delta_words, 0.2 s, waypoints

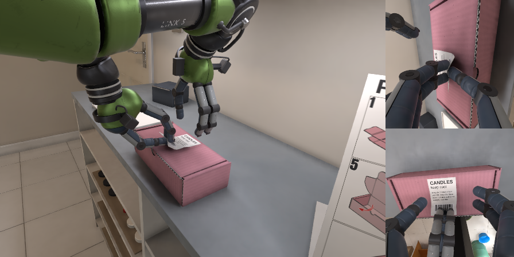R 6 188 449, -1 100 2, 57 2 -82, 72, tips 0 -45 146, 12 44 147, -12 44 147. L -50 227 430, 70 65 30, -59 76 -27, 0, tips 0 5 145, 12 -8 146, -12 -7 146. Base. Camera 313, 2 42 91, 100 -5 0

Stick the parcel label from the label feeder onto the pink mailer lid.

R left 18 down 12 away 25 open 1t500500500i500500500m500500500 L right 0 tipaway 0t500494497i500508496m500506497 B500500500
